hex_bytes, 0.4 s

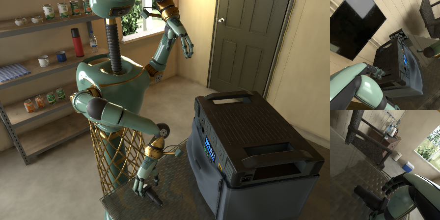R -56 661 492, 11 99 -12, -72 0 -69, 49, tips 13 8 105, 18 69 106, 4 68 105. L 45 301 807, 0 100 0, -69 0 72, 81, tips 13 10 103, 18 -89 104, 3 -89 105. Camera 699, 0 57 82, 100 0 0

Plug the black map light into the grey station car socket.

82B8038D28098038057428018168007FF7F17FE8018057F88018057FE800800800000800800800800800800800800800
